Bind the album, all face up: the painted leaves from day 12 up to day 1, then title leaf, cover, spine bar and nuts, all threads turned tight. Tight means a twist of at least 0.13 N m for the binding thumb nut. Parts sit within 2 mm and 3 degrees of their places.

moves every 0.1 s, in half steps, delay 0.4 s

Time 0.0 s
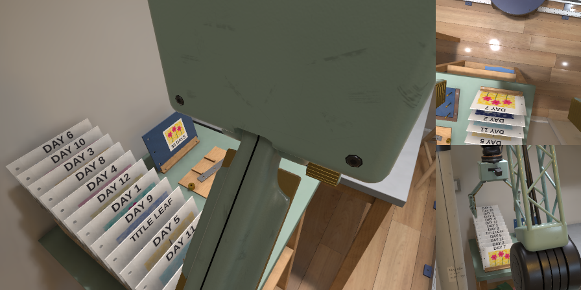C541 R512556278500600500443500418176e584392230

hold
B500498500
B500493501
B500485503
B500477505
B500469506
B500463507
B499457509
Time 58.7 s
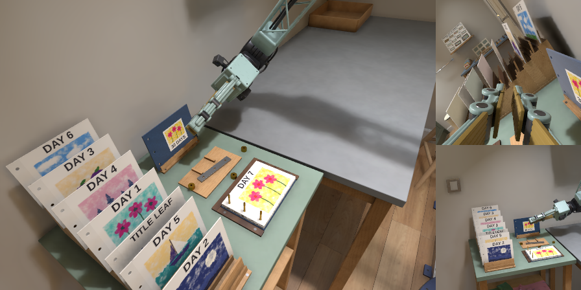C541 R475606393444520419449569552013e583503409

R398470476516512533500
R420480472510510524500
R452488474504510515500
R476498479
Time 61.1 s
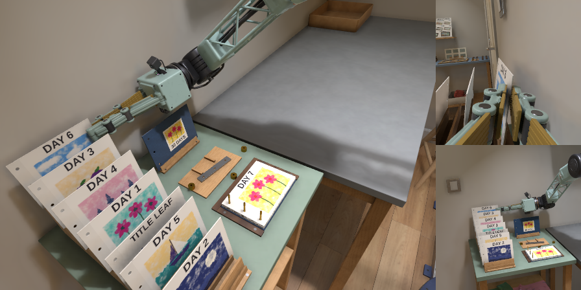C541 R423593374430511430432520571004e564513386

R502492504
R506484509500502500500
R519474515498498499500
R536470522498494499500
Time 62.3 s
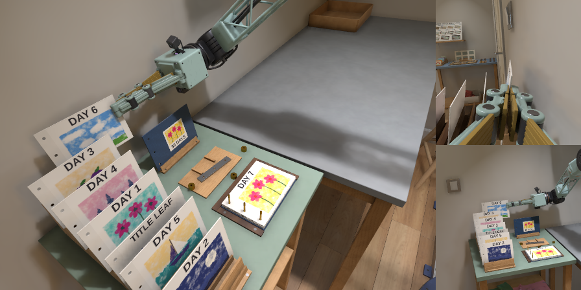C541 R440584390433510426429521567001e575504399

R607546493471496461500
R611558472465492452500
R614562464462490450500
R614562464463490448500
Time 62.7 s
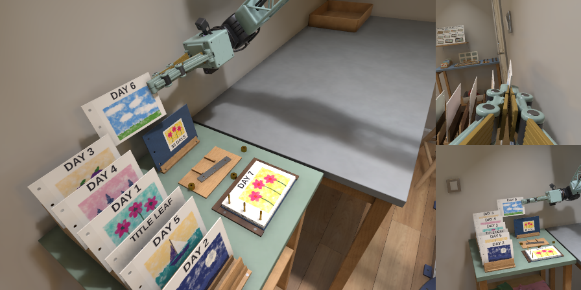C541 R457582404434511425430528566001e583499407

R613564463465490449500
R615564463465490449500
R614564464463492448500
R613564463463492448500
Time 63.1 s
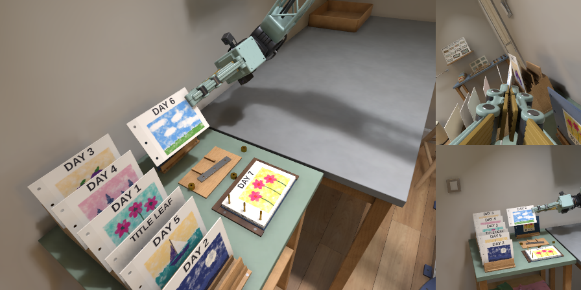C541 R484595399438511423448568552001e591494413

R606564466467492453500
R592562471471492458500
R568558479479492471500
R539552486488492482500
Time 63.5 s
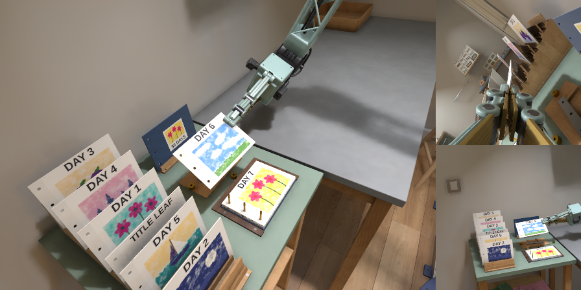C541 R505606392442511419474591531001e595495418

R517536492
R507524497
R501512498501500498500
hold
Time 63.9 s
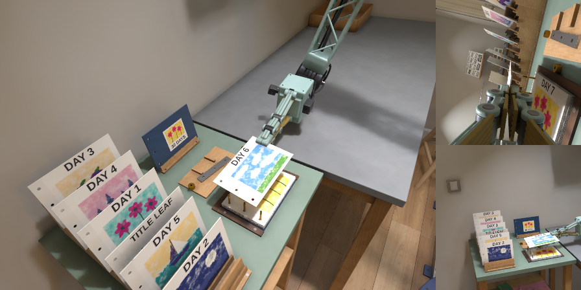C541 R525620386446508416501600509001e599503424

R500500500
hold
hold
R500504500
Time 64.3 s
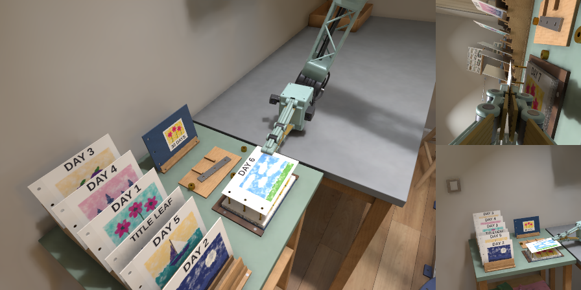C541 R527626385449508414505600507001e598508425

R500508500
R500510500
R500510500
R500514500501502498500
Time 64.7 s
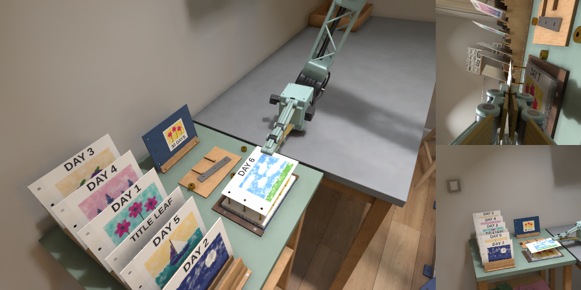C541 R527626385449509415505600507001e598508425

R500518500502502497500
R498524499508500496500
R498522499509500494500
R500514500508500496500
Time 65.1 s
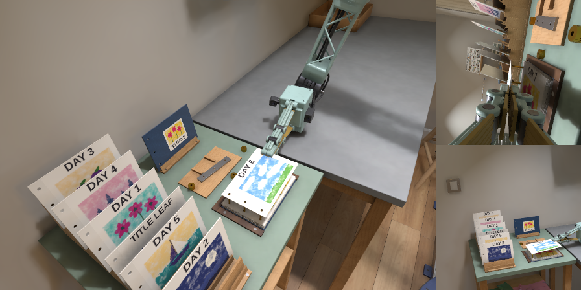C541 R527627385449509414505600507001e598510426

R500504500
hold
R500500500501500498500
hold
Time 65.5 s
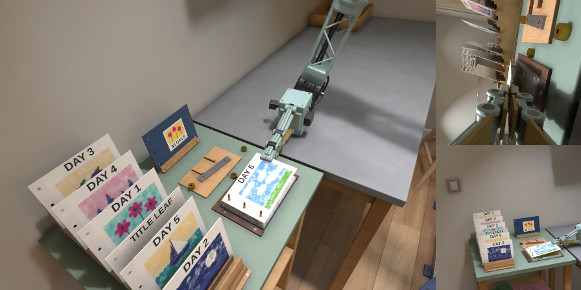C541 R526632385449513415508599510001e597511426

R500500500500500500510
hold
hold
hold
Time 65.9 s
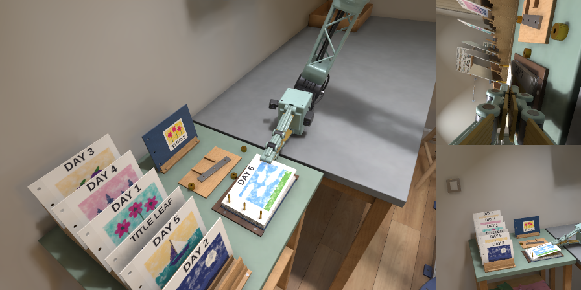C541 R526633385449515415508599512001e597509425

hold
hold
hold
hold
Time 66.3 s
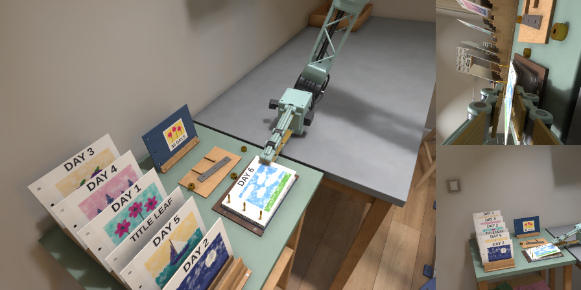C541 R526633385449515415508599512016e597509425

R499500497
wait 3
R508500510
R514496522
R518478530504498508500
R515462527510496517497
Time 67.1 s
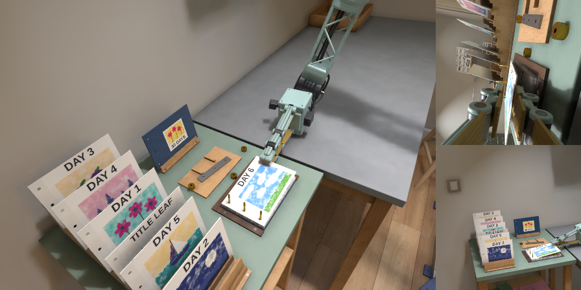C541 R526633385449515415508599512016e597509425

R497450505520494531500
R474446475528492541500
R451458440533490547500
R437472425534488550500
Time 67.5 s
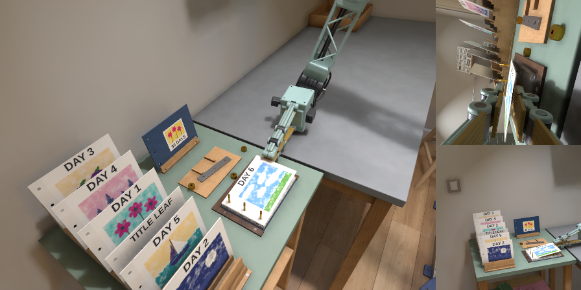C541 R529631388449515415506599513016e600508427

R430482415534488553500
R430482415534490553500
R429482413534490553500
R431484414533490551500
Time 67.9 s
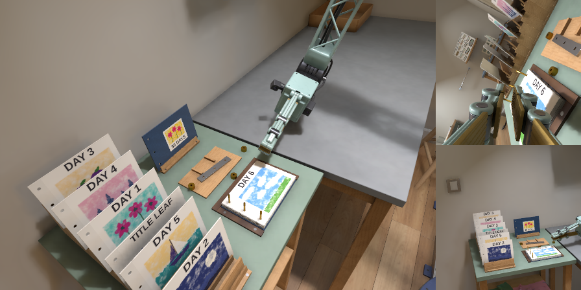C541 R524620384449517416478592532013e598497421

R431482414533492551500
R433484418532494549500
R440488425524496539500
R449492436516496526500
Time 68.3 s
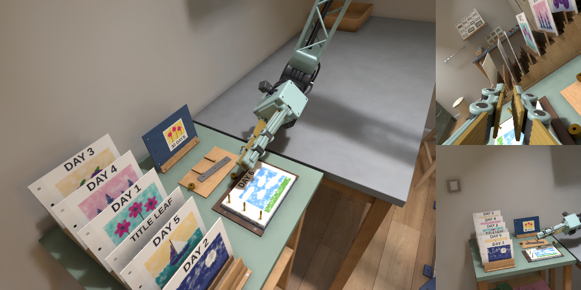C541 R509617365450519416442565549013e586491407

R466496455510500514500
R481496475
R492498490499502502500
hold
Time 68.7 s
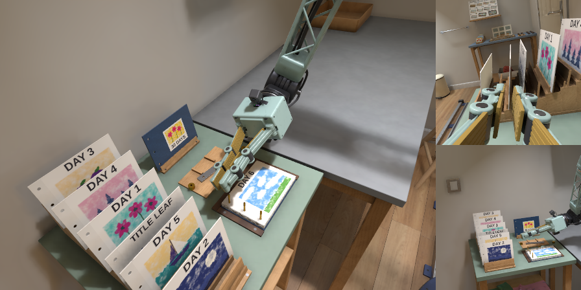C541 R493613346448520417421526555013e575487389

hold
hold
hold
hold
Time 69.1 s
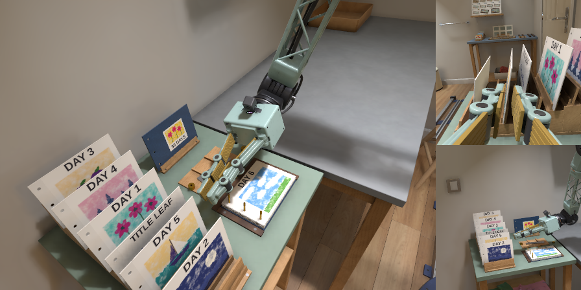C541 R489612341448521417420521556013e573487386

R486500478
R472500459
R468500454
R475498466
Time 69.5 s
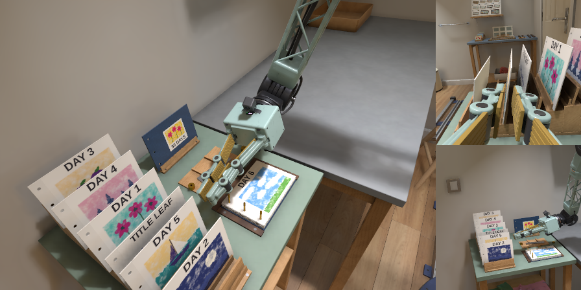C541 R489613341447520417420521556013e573487386

R486500481
hold
hold
R500500500500500500487
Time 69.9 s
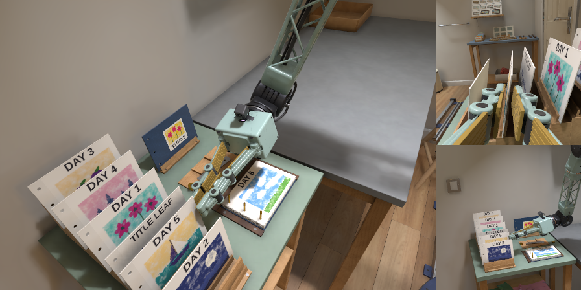C541 R484612333448520417420521556013e570487381

hold
hold
hold
hold
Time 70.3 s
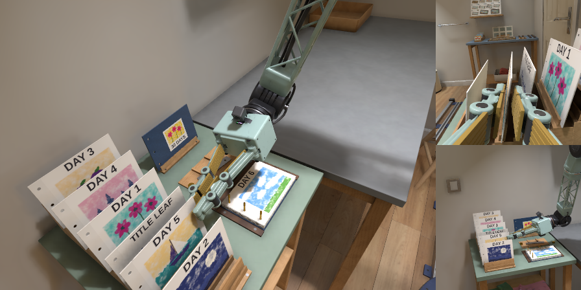C541 R483612332448520417420521556013e569487379

hold
hold
hold
R505488513
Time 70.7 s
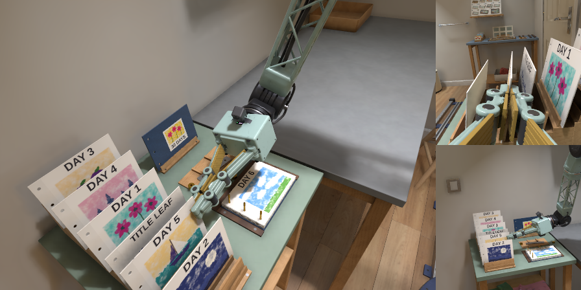C541 R483613332448520417420521556001e569487379

R515478532
R534470560
R548472582
R563472599
R569474608
R571476609498498499500
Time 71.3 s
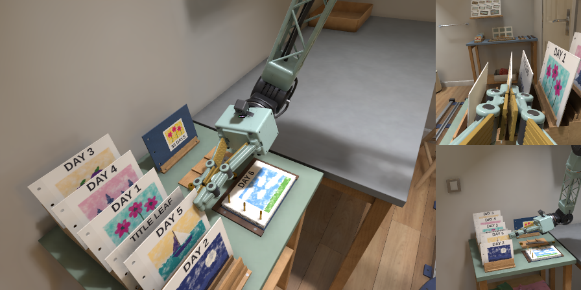C541 R485609336447520417420521556001e571485381

R565484603496498495500
R556494584490498483500
R548504564482500470500
R538518540474500460500
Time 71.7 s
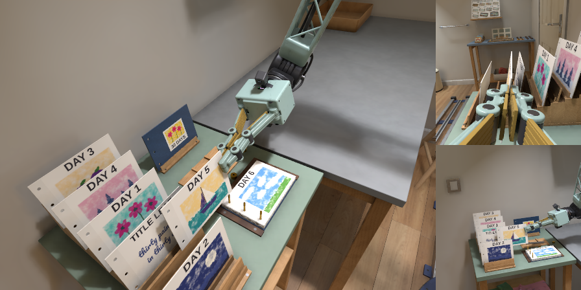C541 R499603358447520418420521557001e582480394

R531526529470502452500
R527532521466502447500
R528530519466502447500
R528530519467502449500
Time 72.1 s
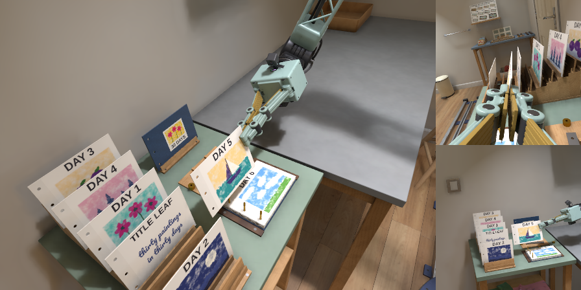C541 R511603374450521416426539554001e593480407

R528530519466502447500
R528530519466504447500
R527530521467504449500
R526530518470502452500
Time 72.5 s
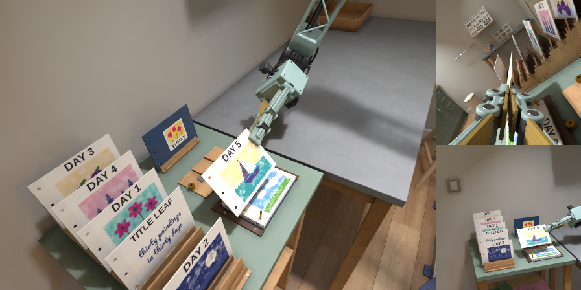C541 R517609379456518412449576541001e594489413

R521534515473502457500
R515538510482502470500
R510538507488502482500
R502532504
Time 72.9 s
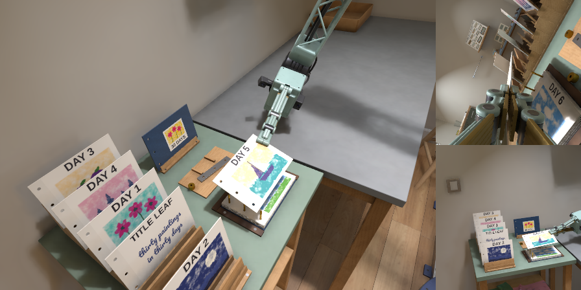C541 R523615384460512409485597520001e595499419

R502522501499500497500
R501510498
hold
hold
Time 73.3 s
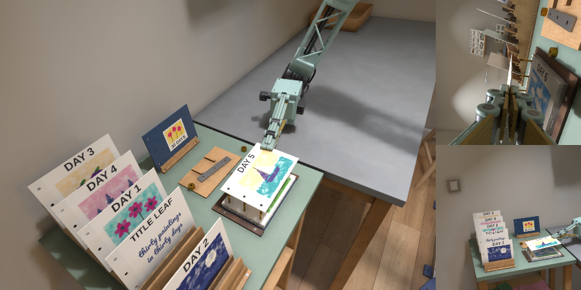C541 R526623386461508408505600506001e595510423

R499506502
R499510502
R500512500
R500510500
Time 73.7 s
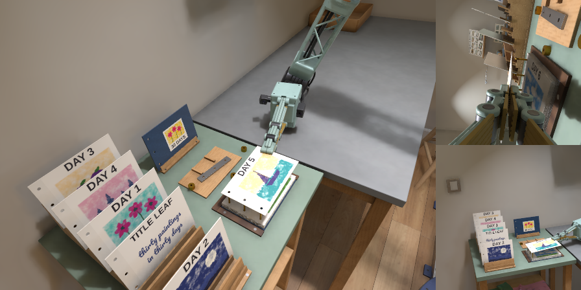C541 R526625386461508408505600507001e595513424

R500514500
R500518500503500499500
R498520499508502496500
R498518499512500493500
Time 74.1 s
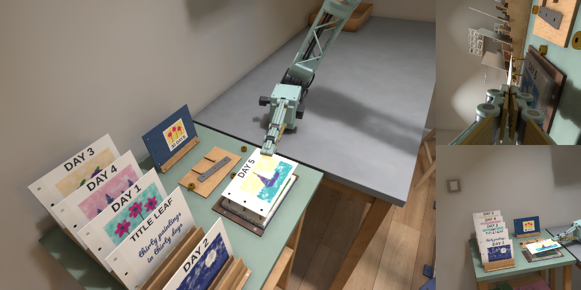C541 R526627386461508408505600507001e594515424

R498510499
R500504500504500498500
hold
hold
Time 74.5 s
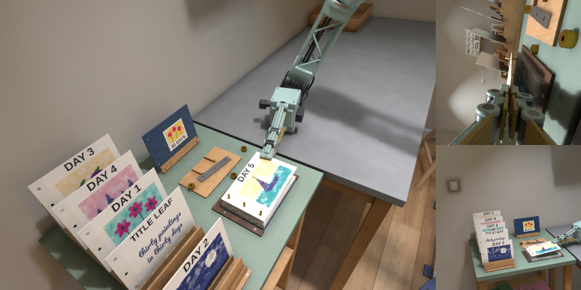C541 R526631385461511409507599509001e594516424

R500500500500500500510
R500500500500500500509
hold
hold
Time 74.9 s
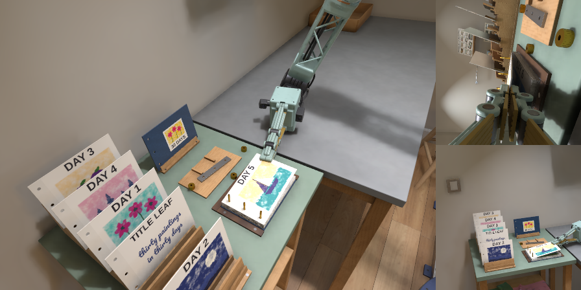C541 R526632385461515409508599512001e594514424

hold
hold
R508500510
R512496521
R512480535504498508500
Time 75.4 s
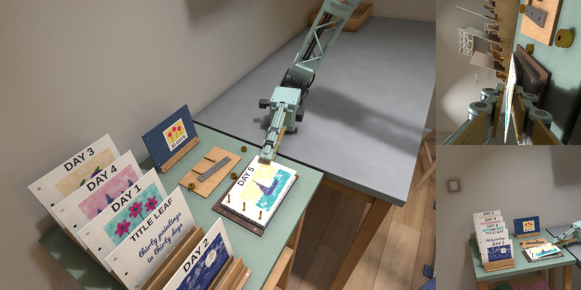C541 R526632385461515409508599512015e594514424

R500460539509498518497
R467444526517496531500
R432438504525496541497
R402444477529496549500
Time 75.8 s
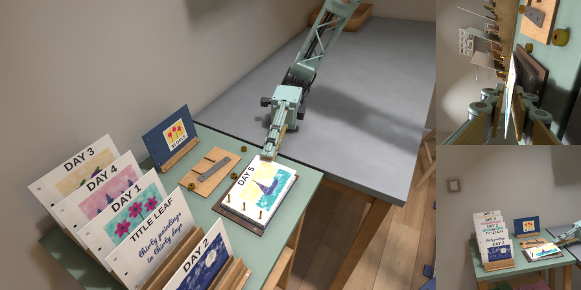C541 R528630390461515409506599513015e597513426

R385454460530496555500
R376462451529496556500
R373462449529498556500
R371462451531500558500
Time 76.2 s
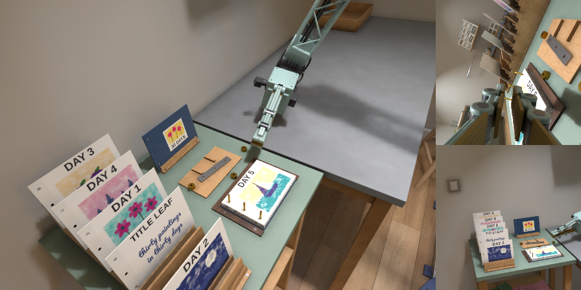C541 R515618391459519411477593530012e594503420

R373462449531500558500
R374464450531502558500
R378466448528502555500
R396472450523504545500
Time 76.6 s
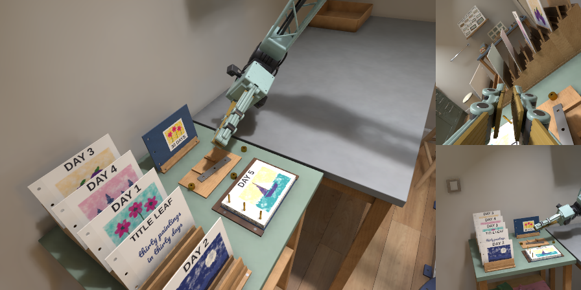C541 R492611382457521412445571544012e585501410

R418482453515504532500
R448488462508506517500
R472498474503506507500
R489498488
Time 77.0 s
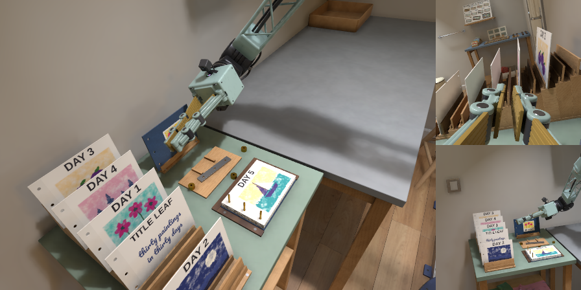C541 R465603372452522415422533553012e575500397

R497500498
hold
hold
R484502477
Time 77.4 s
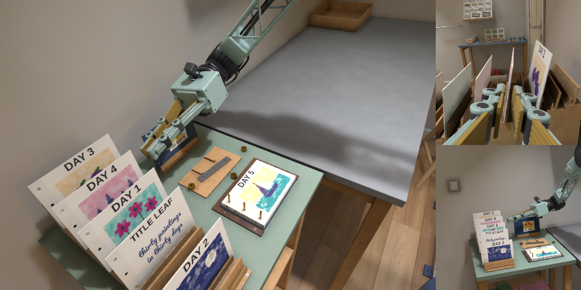C541 R456601365449521417419521555012e570501390

R470500455
R466502450
R475500466
R487500484
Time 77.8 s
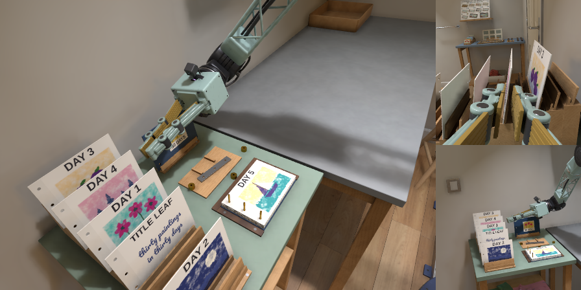C541 R455601365447521417420521556012e570500390

hold
R500500500
R500500500499502502488
hold
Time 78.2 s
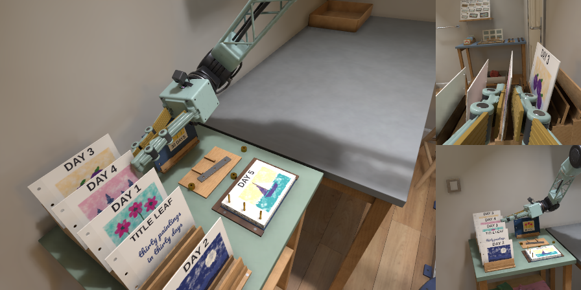C541 R449601355448521417420521556012e566501384

R502500501500500500500
hold
hold
hold
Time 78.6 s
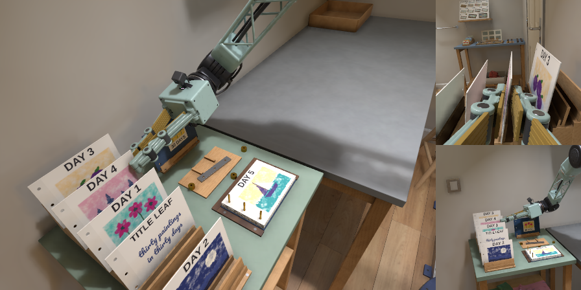C541 R449601355447520418420521556005e566501384

R505490513
R514478529
R533470559
R548470579
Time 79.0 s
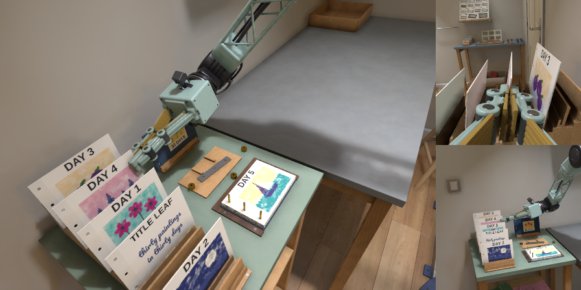C541 R449601355447520417420521556001e566500384

R562472601
R567474607
R572478607498498499500
R572484600496498495500
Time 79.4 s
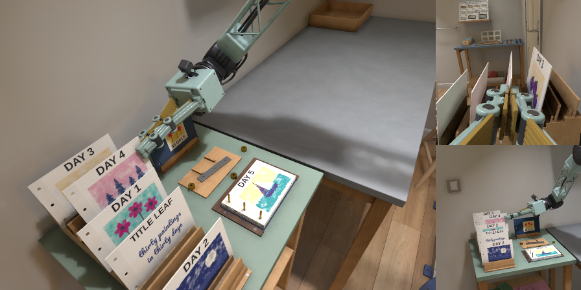C541 R454597364447521418420521557001e570497387

R574498575489498485500
R578514546482498473500
R579532513474500460500
R582542493469500450500
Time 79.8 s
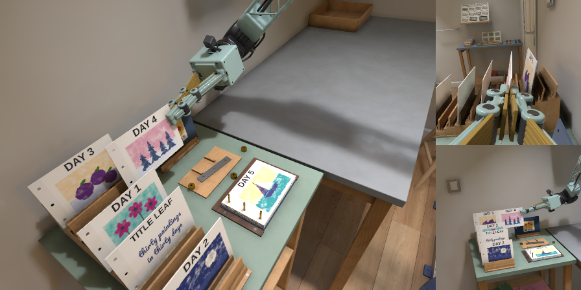C541 R469591386447521418421522557001e580493400

R582550483467498446500
R583548482467498446500
R581550481467498446500
R584550480465498445500
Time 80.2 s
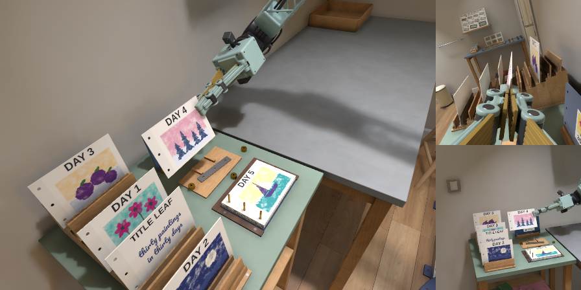C541 R486595394450520416430548553001e588493410

R583550482464496446500
R583550482466496447500
R577550483469498450500
R569550484473498455500
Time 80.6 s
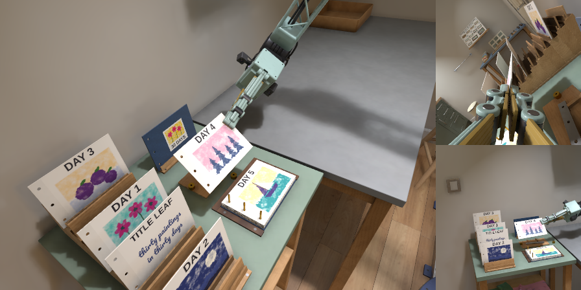C541 R503606391455517412457582538001e591496415

R550550488479496466500
R529548493488496479500
R512536496
R504524498
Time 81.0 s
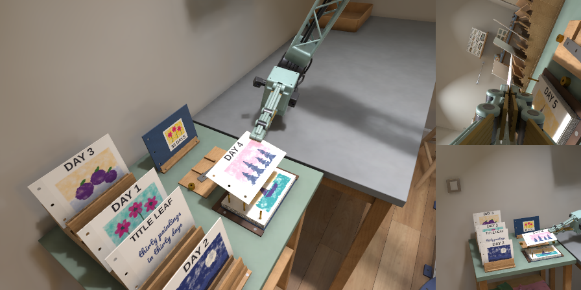C541 R520616387458510410492599515001e594503421

hold
R500504500
hold
hold
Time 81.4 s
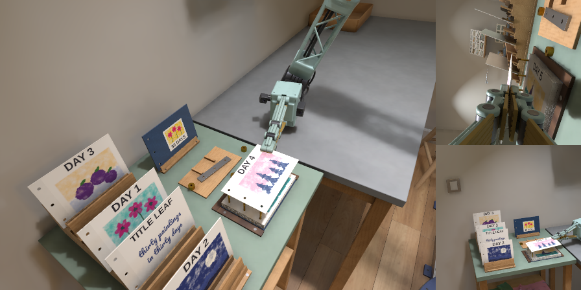C541 R526625386461508408504600507001e595513424

R500504500
R498508499498502499500
R498512499
R501512498
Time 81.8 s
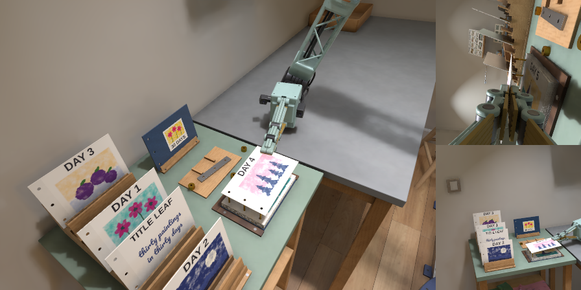C541 R526626386461508408505600507001e595513424

R500514500501500498500
R500516500504500498500
R498518499508500496500
R499516497509500494500
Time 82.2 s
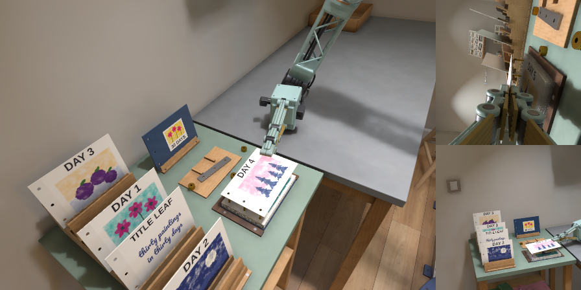C541 R526627385461508408505600506001e594514424

R498508499508500496500
R500502500
hold
hold
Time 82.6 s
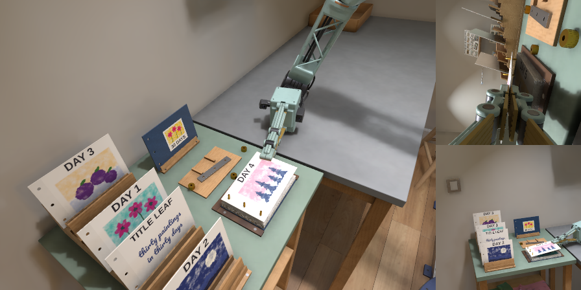C541 R526631385461511409507599509001e594516424

R500500500500500500510
R500500500500500500508
hold
hold
hold
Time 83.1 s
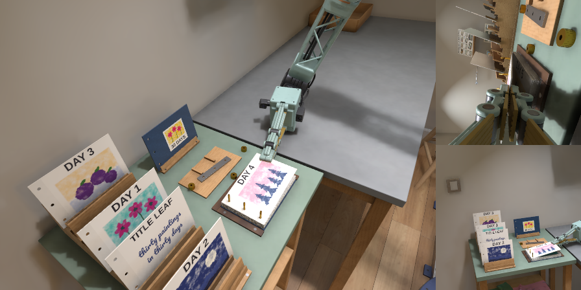C541 R526632385461514409509599512001e594513424

hold
R506500509
R512496521
R511482537503500507500
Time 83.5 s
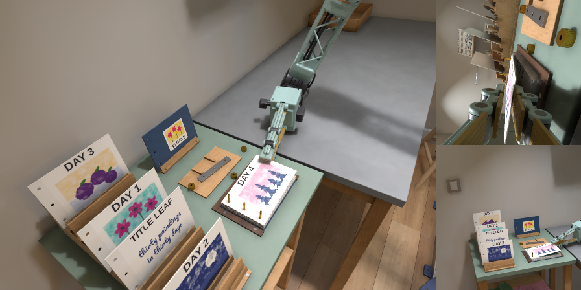C541 R526632385461514409509599512014e594513424

R499466543507498515500
R468448536515496525500
R435440521521496536500
R403444499524496543500
R385454484526496547500
